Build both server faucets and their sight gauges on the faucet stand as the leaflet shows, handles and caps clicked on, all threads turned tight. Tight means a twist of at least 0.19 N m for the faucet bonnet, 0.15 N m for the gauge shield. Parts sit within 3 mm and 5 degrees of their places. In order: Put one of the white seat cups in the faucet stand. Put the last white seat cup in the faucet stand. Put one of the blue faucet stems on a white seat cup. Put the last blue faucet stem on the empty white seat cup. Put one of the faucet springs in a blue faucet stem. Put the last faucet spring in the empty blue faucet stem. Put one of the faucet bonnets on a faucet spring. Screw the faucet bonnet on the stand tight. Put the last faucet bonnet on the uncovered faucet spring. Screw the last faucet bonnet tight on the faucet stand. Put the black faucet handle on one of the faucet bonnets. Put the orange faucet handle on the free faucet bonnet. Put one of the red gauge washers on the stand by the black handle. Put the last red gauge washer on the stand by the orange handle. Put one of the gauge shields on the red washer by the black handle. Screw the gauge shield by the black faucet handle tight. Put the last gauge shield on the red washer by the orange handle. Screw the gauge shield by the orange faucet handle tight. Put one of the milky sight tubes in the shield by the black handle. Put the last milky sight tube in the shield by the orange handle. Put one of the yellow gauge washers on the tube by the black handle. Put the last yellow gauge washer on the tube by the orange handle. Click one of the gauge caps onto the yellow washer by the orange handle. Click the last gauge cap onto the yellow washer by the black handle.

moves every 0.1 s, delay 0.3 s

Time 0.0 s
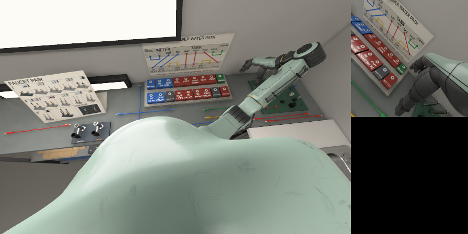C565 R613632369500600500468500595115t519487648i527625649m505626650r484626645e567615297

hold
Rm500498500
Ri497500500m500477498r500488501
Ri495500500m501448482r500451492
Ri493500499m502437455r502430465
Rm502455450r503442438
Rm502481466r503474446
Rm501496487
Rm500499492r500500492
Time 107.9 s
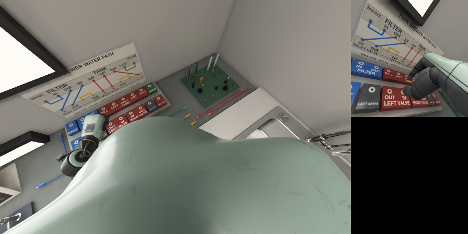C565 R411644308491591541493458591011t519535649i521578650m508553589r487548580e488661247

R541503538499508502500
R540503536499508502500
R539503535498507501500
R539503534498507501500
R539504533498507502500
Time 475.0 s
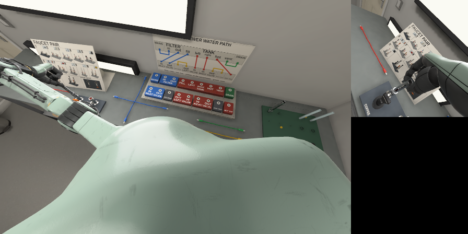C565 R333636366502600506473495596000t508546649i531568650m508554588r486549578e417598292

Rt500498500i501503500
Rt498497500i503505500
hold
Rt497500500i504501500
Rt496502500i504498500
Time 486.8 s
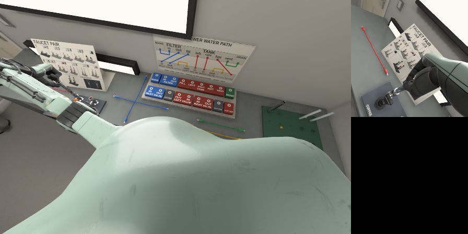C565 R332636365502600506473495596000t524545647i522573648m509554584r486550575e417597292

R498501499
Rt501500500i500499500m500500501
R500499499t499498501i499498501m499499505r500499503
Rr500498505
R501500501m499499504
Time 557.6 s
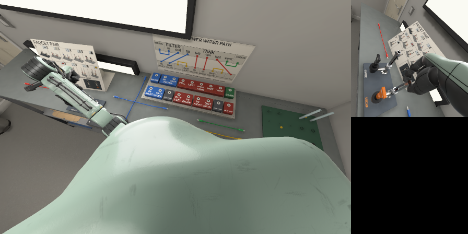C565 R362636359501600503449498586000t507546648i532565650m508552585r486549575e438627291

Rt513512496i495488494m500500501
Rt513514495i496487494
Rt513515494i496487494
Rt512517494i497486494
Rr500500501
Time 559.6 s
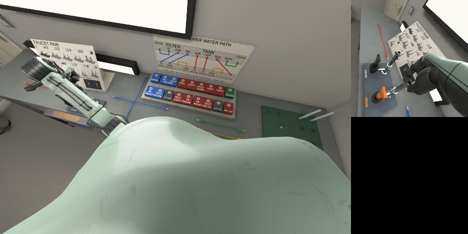C565 R362636359501600503449498586000t507546649i533564650m508553586r486549577e438627291

Rt514513495i496488494
Rt513515495i496487494
Rt513516494
hold
Ri501485495
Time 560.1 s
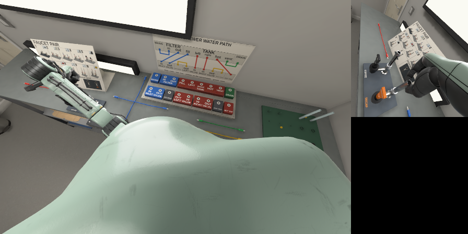C565 R362636359501600503449498586001t513541649i526569650m508553586r486549577e438627291

Rt504498500i499503500
Rt504496500i499506500
Rt502496500
Rt494499500i505502500
Rt488503500i511497500
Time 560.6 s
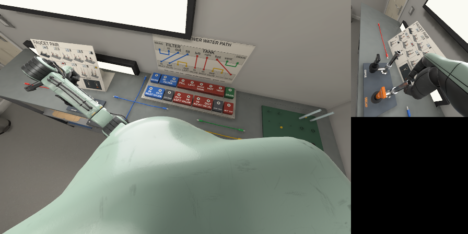C565 R362636359501600503449498586005t518538649i522572650m508553586r486549577e438627291

Rt486507500i513493500
Rt491508500i509492500
Rt500510499i501491498
Rt509513498i495487496
Rt513514498i493486495
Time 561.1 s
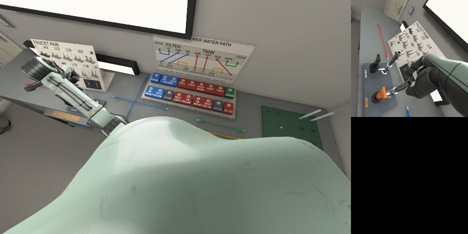C565 R362636359501600503449498586003t506540649i534570650m508553586r486549577e438627291

Rt514509499i495491497
Ri495491497
Rt514509498i495491496
Rt515510497i495490495
Rt515512496i495489494
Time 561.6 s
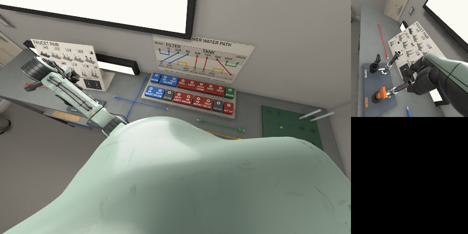C565 R362636359501600503449498586000t508545649i532564650m508553586r486549577e438627291

Rt516513496i495489495
Rt516514495
Rt517515495i497487495
Ri499486495
Rt509497501i497503500
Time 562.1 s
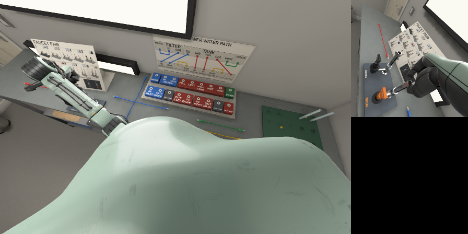C565 R362636359501600503449498586000t509542648i526568650m508553586r486549577e438627291

Rt507493501i499507500
hold
Rt499497500i503504500
Rt490501500i509499500
Rt486506500i513495500
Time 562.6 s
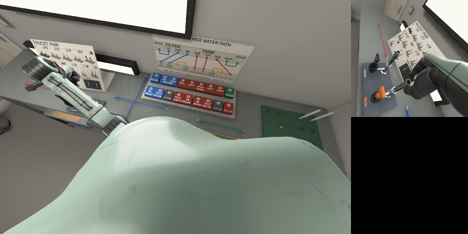C565 R362636359501600503449498586007t518537649i521573650m508553586r486549577e438627291

Rt488508500i511493500
Rt496509499i504492499
Rt506512499i497489498
Rt512514498i493485496
Rt514509499i494490497
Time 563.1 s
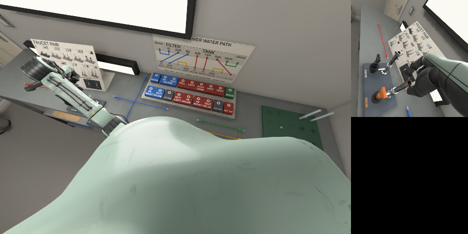C565 R362636359501600503449498586000t505541649i535569650m508553586r486549577e438627291

hold
Rt514509498
Rt515510497i496490495
Rt515511497i495490495
Rt516512496i495490494
Rt517513496i496489495
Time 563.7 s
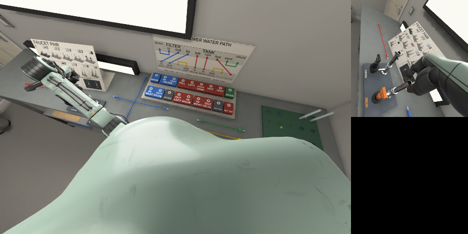C565 R362636359501600503449498586000t508545648i531565650m508553586r486549577e438627291

Ri497488495
Rt517514495
Rt511514496
Rt508507498i500493497
Rt506496501i499503500
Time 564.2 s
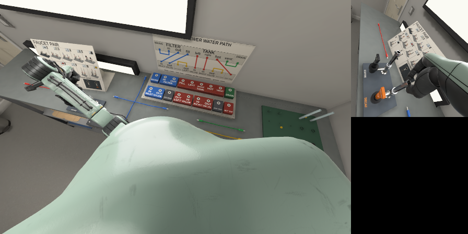C566 R362636359501600503449498586000t511543648i523569650m508553586r486549577e438627291

R496499496t507492501i499507501
hold
R499499499t503497500i500504500
Rt499499500
R501500501
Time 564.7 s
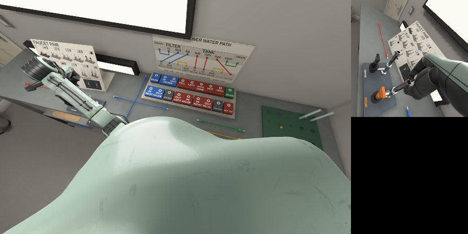C565 R362636359501600503449498586007t519537649i521573650m508553586r486549577e438627291

Rt501500500
Rt500501500i499501500m500500503r500499502
Rm499500503r500499503
Rt499499500i499502500
Rt500495500i499505500m500500502
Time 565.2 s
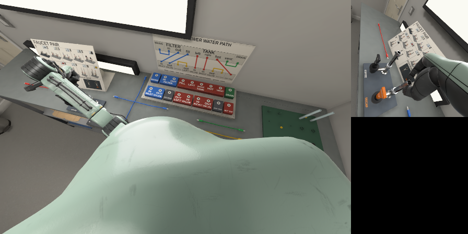C565 R362636359501600503449498586010t520535649i521576650m508553586r486549577e438627291

hold
Rm500500501
hold
R500493500
R500484500
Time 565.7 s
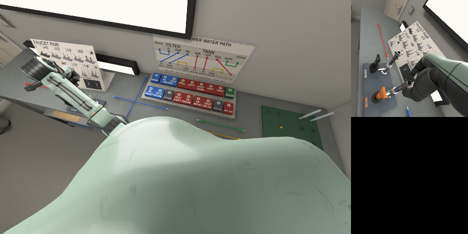C565 R362636359501600503449498586016t519531649i520581650m508552590r486548580e438627291

R500481499499500500500
R500484498497500501500
R500490499
hold
hold
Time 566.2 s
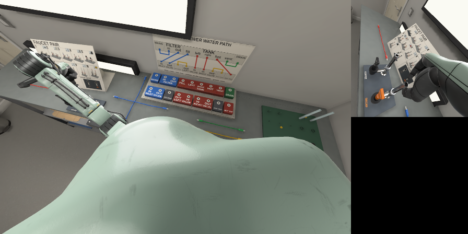C565 R362630358501600502449499586017t519531648i520581650m508553590r486548580e436625292

hold
Rt500498501i500504501m500500502
Rt500487503i502516503m499502518
Rt500472502i504529502m498516542
Rt500464499i508534499m498551553
Rt500470496i507525497m501561538
Ri506514497m502552515
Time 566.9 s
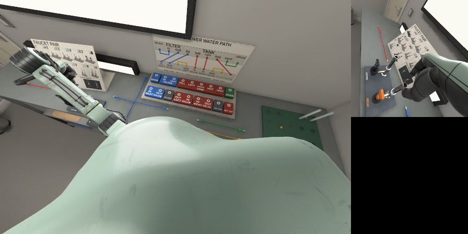C565 R362628358501600501449500586024t519526650i520588651m508552596r486548580e436623293

Rm502528501
Rm501512499
hold
hold
hold
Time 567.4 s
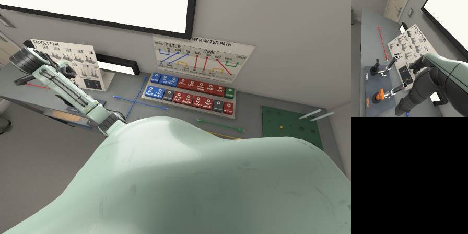C565 R362628358500600501449500586115t519487648i530624649m508621650r486548580e436623293

R500501500t500507501i500498500m500497500
R500502500t500510501i500494500m500493500
R500502500t500512501i500492501m500490501
R500502500t500511500i501491500m500489500
R500503499t500511500i501490500m500489500
R501503499t500511500i500490500m500489500
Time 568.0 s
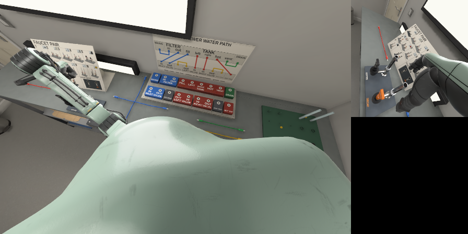C565 R362629358500600501449500586105t519495649i530620650m508620649r486548580e436623293

R501502500t500511500i500490500m500490500
R500502501t500511500i500490500m500490500
R500503500t500510500i500489500m500490500
R500503500t500510500i500489500m500489500
R500502500t500508500i500489500m500489500
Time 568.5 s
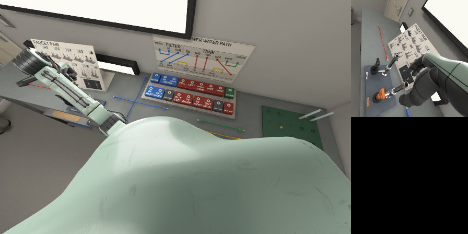C565 R362630358500600501449500586071t519513649i531604650m508603650r486548580e436624293

R500502500t500508500i500489500m500489500
R500503500t500509500i500489500m500489500
R500503500t500509500i500490500m500489500
R500502500t500508500i500494500m500495500
R500502500499500501500t500503500i500495500m500496500
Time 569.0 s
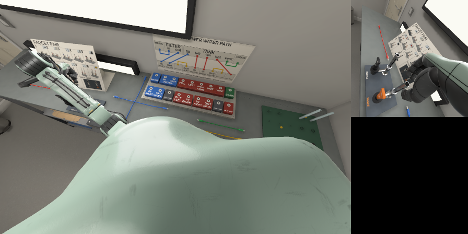C565 R362632358501600501449500586040t519527649i531586650m508585650r486548580e437625292

R500502500t500501499i500498499
R501502500t501509497i499494498m500494498r500500498
R501502500t500499500i500499500m500499500r501500500
R500502500t500507499i500497500m500497499r500500499
R500503500t501513497i499494499m500494498r500500497
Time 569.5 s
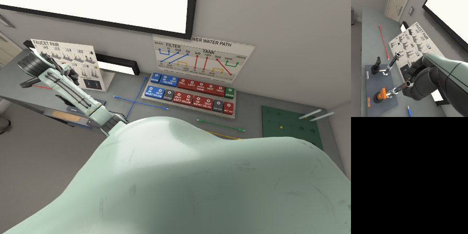C565 R362633358500600500449500586022t520535648i531576650m508576650r486548580e437625292

R500503500t500498501i500502501m500502501r500500501
R500502500r500500502
R500503500t499493502i501505501m500505502
R500504500t500497501m500502500
R500503500
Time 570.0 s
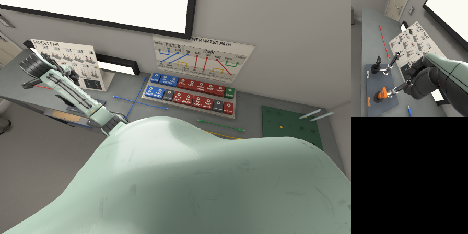C565 R362634358500600500449500586014t520540648i530573650m508573649r487548578e437626292

R500502500t500501500
R500502500
R500502500
R500502500
Rt500503500i500498500m500498500
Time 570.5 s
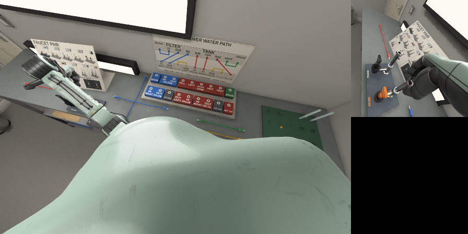C565 R362636358500600500449500586022t519536649i531576650m508576650r487548580e438627292

Rt500507500i500494500m500495500
hold
Rt500506500i500494500m500495500
Rt500501499i500494500m500498500
R500501500i500494500m500500499
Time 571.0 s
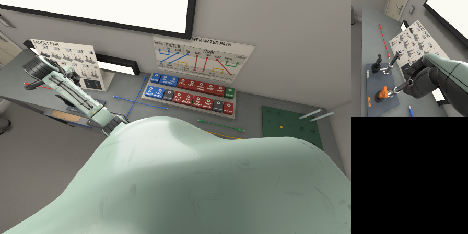C565 R362636358500600500449500586014t519540649i531573650m508573650r487548580e438627291

Rt500504498i499498499m500498499
Rt501515496i499496498m500494498r500500498
Rt502523493i498492496m499490496r500500496
Rt502523493i498491497m499490496
Rt502521493i498491497r500500496
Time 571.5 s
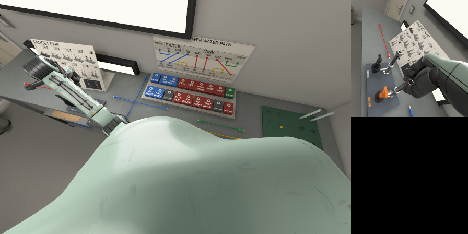C565 R362637358500600500449500586010t519541649i531567650m508572650r487548580e438627291

Rr500500497
Rt502523492i498490496m500488495r500500497
Rt502526490i497489495m500487494r500501497
Rt503529489i497487495m500486494r500501497
Ri497488495r500501497
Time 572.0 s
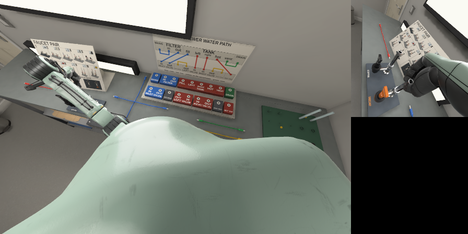C565 R362637358500600500449500586006t520543649i531567650m507571650r487549574e438627291

Rr500501497
R500500501500501500500
R500500502500507500500
R500500503500513499500r499502499
R500500503500516499500
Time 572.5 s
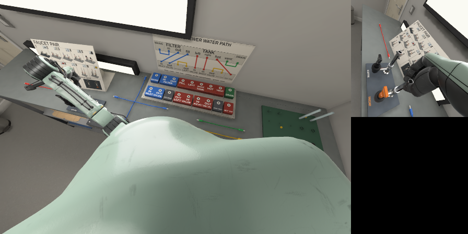C565 R362637358500600500450500586006t520544649i531566650m509571650r487550569e438627291

R500500502500517500500
R500500502500517500500
R501500502500517500500
R501500502501517500500t507529488i498491496m498485492
R501500502501517500500
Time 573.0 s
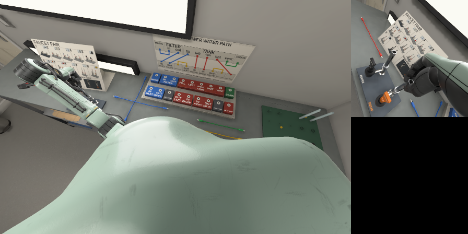C565 R362637358500600499473501596006t517543649i531565649m509572650r486552568e435625290

R502500503500517500500t510529488m498483492
R501499503500517500500
R501499503500517499500
R502499503500517500500t512528489
R502499503500517500500
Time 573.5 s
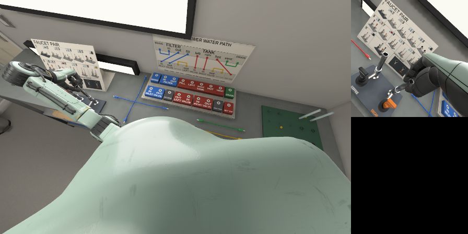C565 R361637358500600500503500600004t514544648i531563648m508572650r486552568e430621288

R502499503500516500500t512528489i498494498
R503499502500511500500
hold
hold
R501500501500500500500t511529488i498497498m499482491
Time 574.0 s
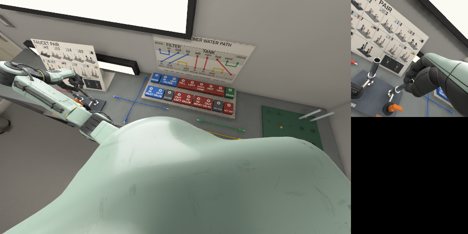C565 R361637358500600500532500595003t516544648i530561648m508573650r486552568e425614289

hold
hold
R502499501
Rt510524491m500483493
Rt504510497i500498499m500493497
Rt500499500i500501500m500499500
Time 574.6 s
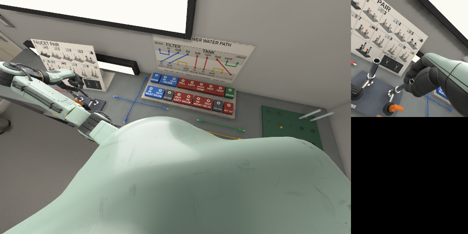C565 R361637358500600500532500595003t516545648i530561648m507573650r486552568e424613289

Rm499500500
Rt501500500m500501500
Rt501500500i500501500
Rt501499499i500503500m500502499
Rt502494500i500510501m500506500r500499502
Rt503493500i501513502m500506500r501497507
Ri500513502m501502500r501497508
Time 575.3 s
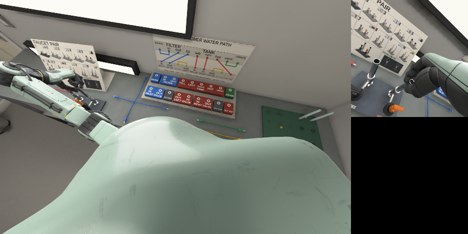C565 R361637358500600500533500595008t516542649i530563648m507575651r486552568e424613288

Rt502499500i500506501m501498499r500498508
Ri500500501m500496499r500499505
Ri500498500m500497500
Rm500498500r500500502
Rr500500501
